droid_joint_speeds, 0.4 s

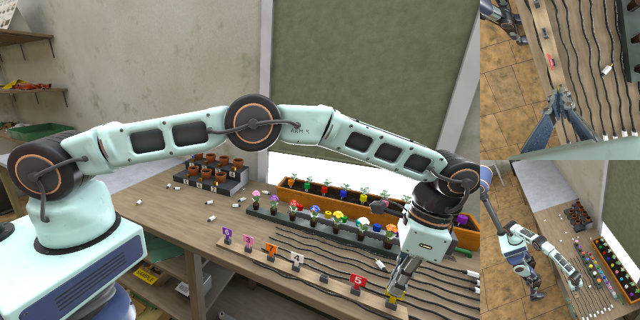R joints 60 73 -9 37 12 74 -157, 351 -596 78, 1 7 -100, 100 1 1, 2. Torso joints 442. Base. Camera -146 -483 516, 81 47 -35, 50 -87 -1

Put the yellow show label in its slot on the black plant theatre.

[0.00, -0.05, 0.00, 0.01, -0.01, 0.04, 0.00, 1.00, 0.000, 0.000, 0.000, 0.000]
